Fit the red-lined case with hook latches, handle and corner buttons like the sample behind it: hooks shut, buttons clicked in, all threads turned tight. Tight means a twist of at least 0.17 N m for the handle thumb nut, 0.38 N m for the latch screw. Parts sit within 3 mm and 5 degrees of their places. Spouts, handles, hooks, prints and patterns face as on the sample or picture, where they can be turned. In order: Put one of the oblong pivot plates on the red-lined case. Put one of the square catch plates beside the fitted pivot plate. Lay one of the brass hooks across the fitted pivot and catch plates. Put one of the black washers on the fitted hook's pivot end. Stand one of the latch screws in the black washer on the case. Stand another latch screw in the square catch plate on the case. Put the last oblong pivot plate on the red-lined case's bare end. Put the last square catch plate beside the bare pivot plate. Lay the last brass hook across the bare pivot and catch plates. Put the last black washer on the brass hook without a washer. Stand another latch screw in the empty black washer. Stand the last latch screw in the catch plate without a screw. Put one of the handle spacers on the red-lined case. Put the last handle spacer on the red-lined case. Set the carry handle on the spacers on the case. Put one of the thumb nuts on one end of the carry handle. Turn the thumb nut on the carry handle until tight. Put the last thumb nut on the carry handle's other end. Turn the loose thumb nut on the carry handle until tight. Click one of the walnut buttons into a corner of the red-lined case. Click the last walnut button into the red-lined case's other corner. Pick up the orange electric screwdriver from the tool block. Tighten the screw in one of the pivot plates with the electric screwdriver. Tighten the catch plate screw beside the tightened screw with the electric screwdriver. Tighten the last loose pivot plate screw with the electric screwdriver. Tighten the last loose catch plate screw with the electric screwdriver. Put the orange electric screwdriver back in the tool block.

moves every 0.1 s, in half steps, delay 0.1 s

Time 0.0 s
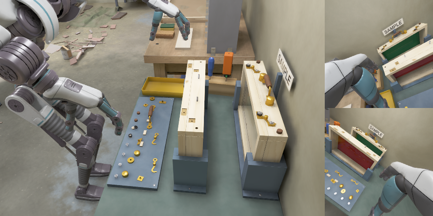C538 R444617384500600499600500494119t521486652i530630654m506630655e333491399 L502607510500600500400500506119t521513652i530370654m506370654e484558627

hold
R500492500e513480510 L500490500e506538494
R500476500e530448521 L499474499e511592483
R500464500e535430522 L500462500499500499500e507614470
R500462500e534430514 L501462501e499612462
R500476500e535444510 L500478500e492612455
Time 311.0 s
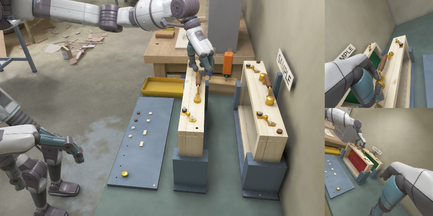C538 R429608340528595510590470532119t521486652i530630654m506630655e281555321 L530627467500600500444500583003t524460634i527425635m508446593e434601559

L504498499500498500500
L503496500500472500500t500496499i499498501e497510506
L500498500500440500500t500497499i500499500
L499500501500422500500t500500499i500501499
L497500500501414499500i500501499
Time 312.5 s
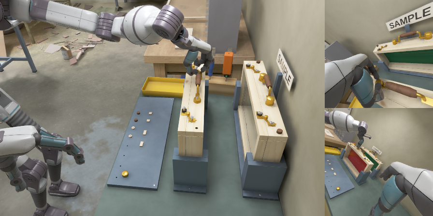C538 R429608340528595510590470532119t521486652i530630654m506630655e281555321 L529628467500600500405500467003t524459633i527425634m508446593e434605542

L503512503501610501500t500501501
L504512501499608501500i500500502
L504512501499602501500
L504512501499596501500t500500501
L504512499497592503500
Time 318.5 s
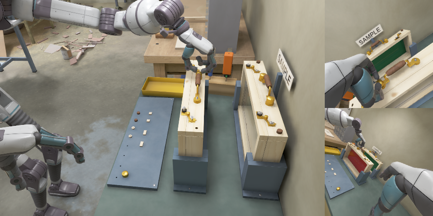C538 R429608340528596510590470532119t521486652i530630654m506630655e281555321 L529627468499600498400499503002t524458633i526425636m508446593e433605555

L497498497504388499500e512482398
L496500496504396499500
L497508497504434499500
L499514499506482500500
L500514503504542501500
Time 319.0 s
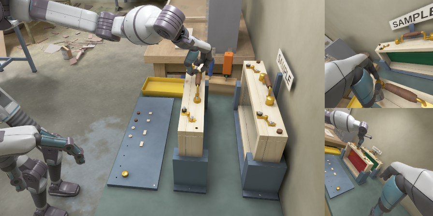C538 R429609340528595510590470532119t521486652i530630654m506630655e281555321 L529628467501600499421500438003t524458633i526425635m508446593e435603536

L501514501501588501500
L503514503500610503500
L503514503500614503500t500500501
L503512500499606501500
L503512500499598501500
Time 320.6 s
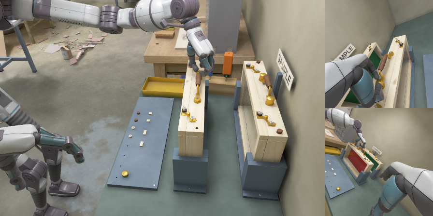C538 R429608340528595510590470532119t521486652i530630654m506630655e281555321 L530628467500600500444500583003t524459634i526425636m508446593e434603558

L503496500500470500500e493514504
L501498501500436500500
L497500500500416500500
L496500499501410499500
L496500499501408499500t500500499
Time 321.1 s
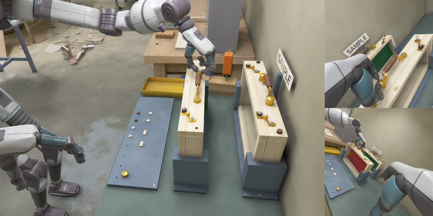C538 R429608340528596510590470532119t521486652i530630654m506630655e281555321 L530627468499600500408499540002t524458634i526425636m508446593e433607559

L497502497501400499500t500501499
L499502499501392499500
L497500497504388499500e509484401
L496500499504392499500
L496506496504430499500
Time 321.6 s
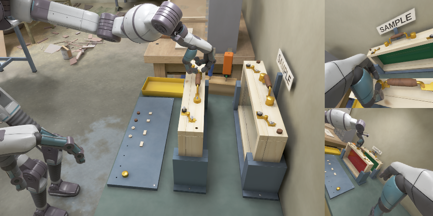C538 R429608340528596510590471532119t521486652i530630654m506630655e281555321 L529628468500600498415499447003t524459633i526425636m508446593e434606538

L497514497506478500500
L500516503504534501500
L500514503501580501500
L503514503501606501500
L504514501500612503500
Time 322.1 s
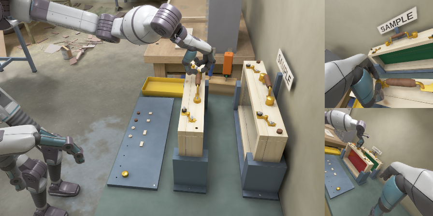C538 R429608340528595510590470532119t521486652i530630654m506630655e281555321 L529628467500600501402501481003t524459633i527425634m508446593e433608547

L503512500499608501500
L503512500499600501500t500499501
L503512500499594501500
L504512499497590503500i499499502
L504512499497586503500i500499502e510472499
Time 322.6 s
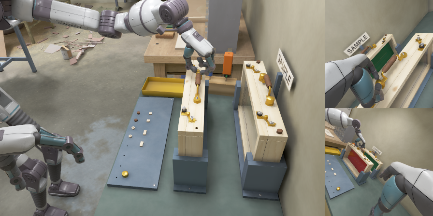C538 R429608340528595510590470532119t521486652i530630654m506630655e281555321 L529628467500600501424500565003t524460633i527425635m508446593e432607558

L504506499499560501500t501498501e511468497
L506498500i500498502
L503496500500478500500
L500498500500440500500i499499500
L496500501500422500500t500498499i500501499
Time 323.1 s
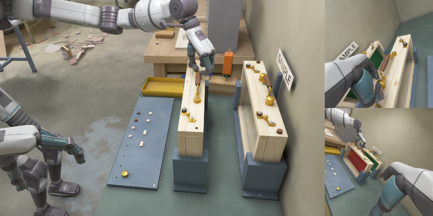C538 R430609340528596510590470532119t521486652i530630654m506630655e281555321 L530627467500600501428499569003t524459634i526424637m508446593e433604560

L496500501499414499500t500499499
L499500499500408497500i500501499
L497502497501402499500t500501499e506498452
L497502497503394500500t500501500
L499498499503388500500
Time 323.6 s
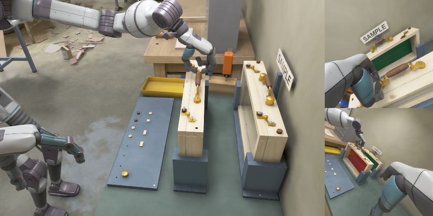C538 R430608340528596510590470532119t521486652i530630654m506630655e281555321 L529628468499600498402499479002t524458633i526425635m508446593e434606551

L496500496504390499500e509480387
L496504496504422499500
L497514497506466500500
L500514503504524501500
L501514504501578501500
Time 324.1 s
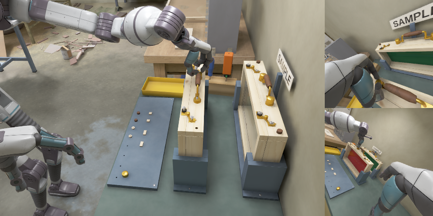C538 R429609340528595510590470532119t521486652i530630654m506630655e281555321 L529628467500600500413500451003t525459633i527425634m508446593e434604537

L504514504501606501500
L503514503501612501500t499500500
L504512501499608501500i500500502
L504512501497602503500
L504512501499596501500i500499502
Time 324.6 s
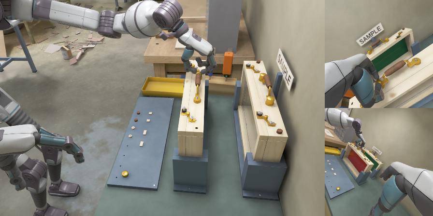C538 R429608340528595510590470532119t521486652i530630654m506630655e281555321 L529628467500600501410500544003t524460633i527426634m508446593e432607558

L506512500499592501500
L504512499497588503500i499498502e511468506
L504506499497562503500e513460504
L506498500t500498501
L504496501500482500500i499498502e497506503
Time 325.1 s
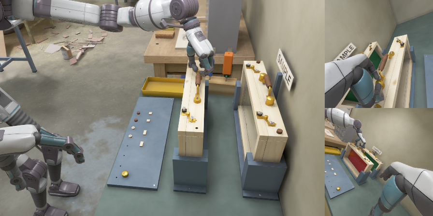C538 R430608340528596510590470532119t521486652i530630654m506630655e281555321 L530628467500600501442499582004t524459634i526424636m508446593e435600560

L500496500500444500500i500499500
L496498501500424500500t500498500i500500499
L496498501500416497500i500501499
L497500500500412497500t500500499
L499502499501406499500
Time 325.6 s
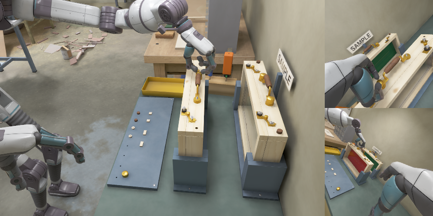C538 R429608340528595510590470532119t521486652i530630654m506630655e281555321 L529627467500600499405500530002t524458634i526424636m508446593e433605560

L499502499503396500500t500501500
L497500497503390500500e511486408
L496498496504388499500
L497502497504412499500
L497512497504456499500
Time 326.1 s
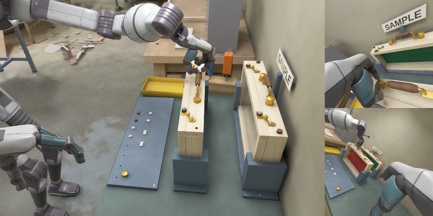C538 R429609340528596510590470532119t521486652i530630654m506630655e281555321 L529628467500600498421499438002t524458633i527425635m508446593e435603538

L500516500504512499500
L501514501503568500500
L503514503501602501500
L503514503500614503500t501500500
L504514501500610503500
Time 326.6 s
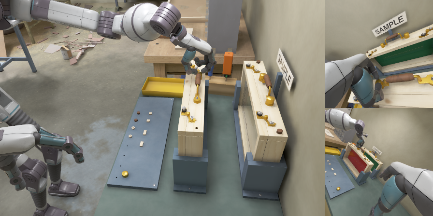C538 R429608340528595510590470532119t521486652i530630654m506630655e281555321 L529628467500600500400500495003t524459633i527425635m508446593e434606552

L504514501499602501500
L503512500499596501500
L504512499499590501500t500499501
L504512499499586501500e507482501
L504508499499570501500i500499502e510472496
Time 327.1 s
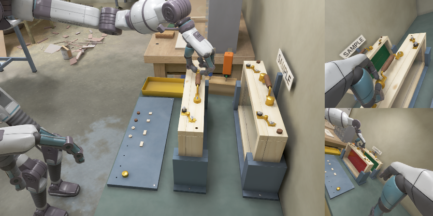C538 R429608340528595510590470532119t521486652i530630654m506630655e281555321 L529628467500600501432500573003t524460633i527425635m508446593e433604560

L504500499499538501500e509476497
L504496499499496501500e500504497
L501496501499452501500t500498500e490530501
L499498501500424500500i500500499
L497498500500414497500t500499500
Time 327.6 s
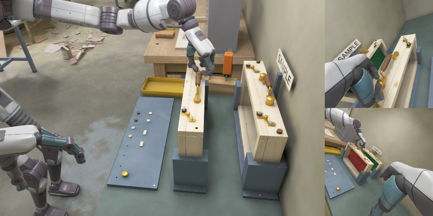C538 R430608340528596510590470532119t521486652i530630654m506630655e281555321 L530628467499600500416499555002t524458634i527424636m508446593e433605560

L496500499500410497500
L496500499501404499500t500501500
L497500497503396500500
L497500497504390499500
L497500497504388499500e509478393
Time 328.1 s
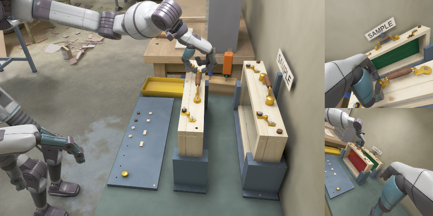C538 R430608340528596510590470532119t521486652i530630654m506630655e281555321 L529628468499600498403499475003t524459634i527424635m508446593e434607547

L497502497504408499500
L497510497504452499500
L499518499503508500500e494516497
L503514503503564500500e492528558
L503512503501598501500i500501501e492526595
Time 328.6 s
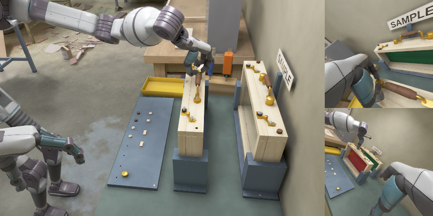C538 R429608340528595510590470532119t521486652i530630654m506630655e281555321 L529628467501600500407501463004t524460633i527424635m508446593e433607540

L503512503501612501500t500499500e492518603
L504512501500610503500e491510588
L504512501499604501500e494502565
L506512500499598501500t499498500
L504512499499592501500
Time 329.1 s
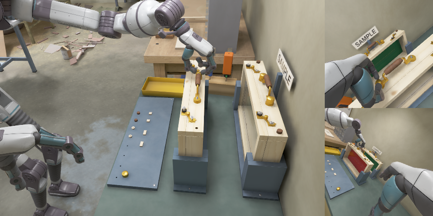C538 R429608340528595510590470532119t521486652i530630654m506630655e281555321 L529628467500600501412500547004t524460633i527425635m508446593e432607559

L504512499497588503500t499497500i499500502
L504512499497572503500
L506512500497538500500t500496500
L504512499500512500500t500496499
hold
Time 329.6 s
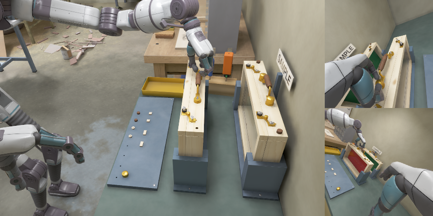C538 R429608340528595510590470532119t521486652i530630654m506630655e281555321 L530628467501600500444500583004t524460634i527425635m508446593e433605557

Lt500495499
L504508499i499499502
L503502500
L503498500500486500500t500495498
L503498500500452500500i499498501e491520508
L501500501500424500500i500499499
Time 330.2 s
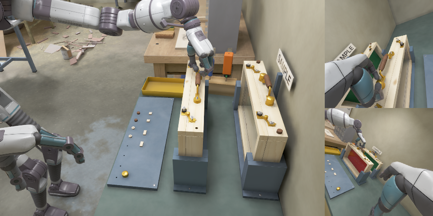C538 R430609340528596510590470532119t521486652i530630654m506630655e281555321 L530628467500600500437500578001t524457633i526425637m508446593e433606558

L497500500500412500500t500501500i500500498
L496498501501410499500t500503501
L496498499501404499500
L499500499501396499500
L497500497504390499500e509488412
